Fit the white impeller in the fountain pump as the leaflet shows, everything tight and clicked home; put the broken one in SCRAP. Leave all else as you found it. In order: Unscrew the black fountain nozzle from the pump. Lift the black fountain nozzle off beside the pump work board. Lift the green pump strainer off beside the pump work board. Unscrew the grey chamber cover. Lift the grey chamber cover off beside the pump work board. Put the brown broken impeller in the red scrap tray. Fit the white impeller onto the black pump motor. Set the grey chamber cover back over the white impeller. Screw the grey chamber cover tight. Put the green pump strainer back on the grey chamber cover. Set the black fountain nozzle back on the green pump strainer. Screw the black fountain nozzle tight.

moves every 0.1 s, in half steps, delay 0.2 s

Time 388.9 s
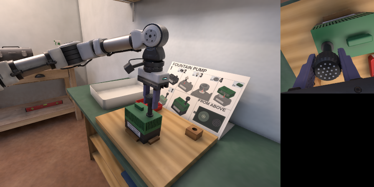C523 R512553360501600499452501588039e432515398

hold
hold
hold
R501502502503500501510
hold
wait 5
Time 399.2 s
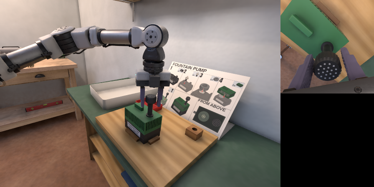C523 R512554360500600500599500514049e429502395

hold
R500500500
R500500500500502500460
R499500503500500500460
R499500503500500500460
hold
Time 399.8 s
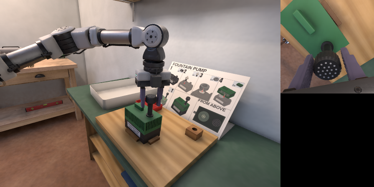C523 R512554360500600500598500521049e429502395

R500500500500500500461
hold
R500500500500526500500
R500500500500572500500
R500500500501608502500
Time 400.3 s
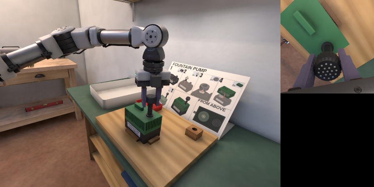C523 R512554360500600500598500521039e429502395

R499502498501620502500
R497502499501622502500
R497502499501622502500
R498502501501622502500
R498502501501622502500
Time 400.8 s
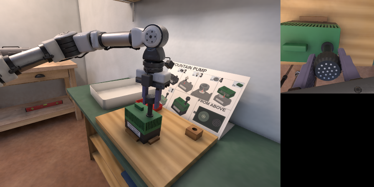C523 R513554360501600500580499440039e430506397

R496502501501622504500
R496502501503622503500
R496502501503624501500
R497502503503624501500
R497502503503622501500
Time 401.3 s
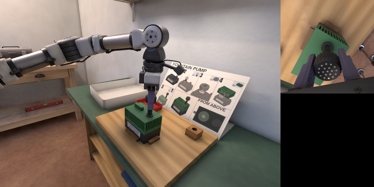C523 R513554360501600499485499401039e431510397

R497502503503622501500
R497502503503622501500
R497502505503622501500
R497502505503622501500
R499502504503622501500e497492499
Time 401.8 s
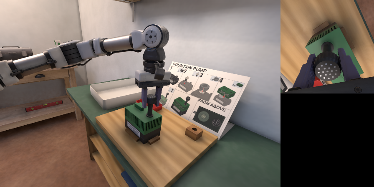C523 R512554360500600499402500478039e432514398

R499502504503622501500
R499502504502622499500
R501502504501622502500
R501502504501622502500
R501502504500596500500
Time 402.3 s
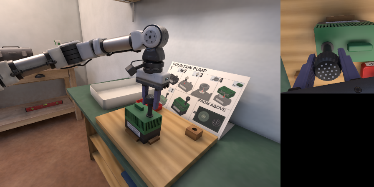C523 R512554360500600499435501576039e432514398

R501502502502550499500
hold
hold
R501502502503500501510
hold
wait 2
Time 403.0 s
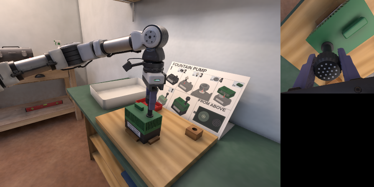C523 R512554360500600499483501599039e432516398

R500500500500492500500
R500498500500452500500
R500498500500408500500
R502500499502382499500
R500500500499378498500
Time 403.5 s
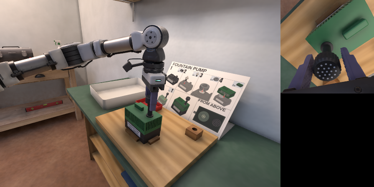C523 R512554360500600500471500596049e432515398

R500500500499378498500
R501500502499378498500
R500500500500378500500
R500500500500378500500
R500500500499378498500
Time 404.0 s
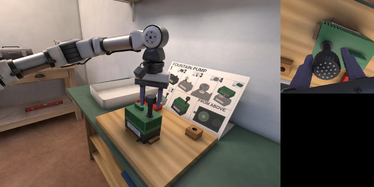C523 R512554360500600500405500532049e432512398

R500500500499378498500
R500500500500378500500
R500498500500378500500
R500500500502378499500
R500500500501376497500
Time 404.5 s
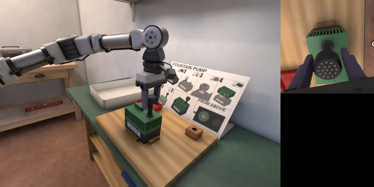C523 R512554360500600500434500425049e431508397

R500500500499378498500
R500498500499378498500
R500500500500378500500
R500500500500378500500e499496498
R500500500499378498500e501506504
